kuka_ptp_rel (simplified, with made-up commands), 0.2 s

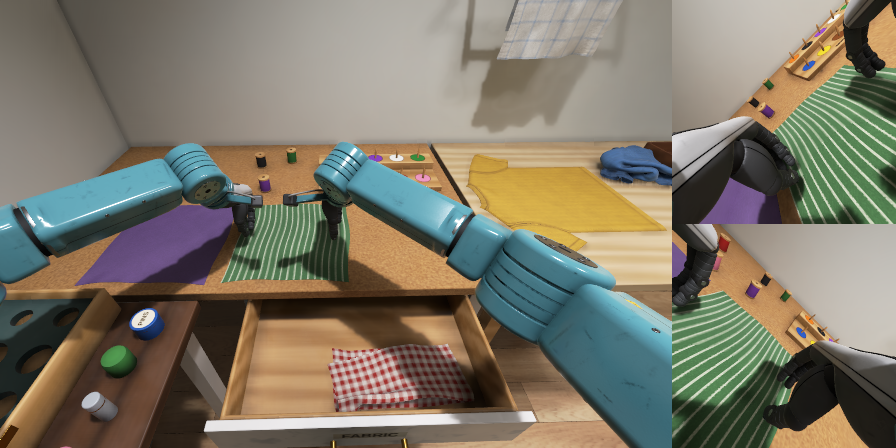R joints 86 -1 -69 53 35 -72 52, 696 5 837, 0 0 -100, 100 1 0, 38, tips 15 21 124, 21 73 125, 4 73 125. L joints 92 33 -83 77 53 -63 51, 690 195 836, -1 0 -100, -100 -1 1, 6, tips 15 -36 124, 21 -57 125, 4 -57 125. Torso joints 197. Base. Head 0 40. Camera 202 0 1259, 76 0 -64, 0 -100 0

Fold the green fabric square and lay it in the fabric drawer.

R: PTP_REL {A1 -0.15, A2 -0.19, A3 -0.03, A4 -0.50, A5 -0.11, A6 0.39, A7 -0.10}
L: PTP_REL {A1 -0.26, A2 -0.65, A3 0.05, A4 -1.52, A5 0.05, A6 0.67, A7 -0.70}
L: GRIP(7.0)
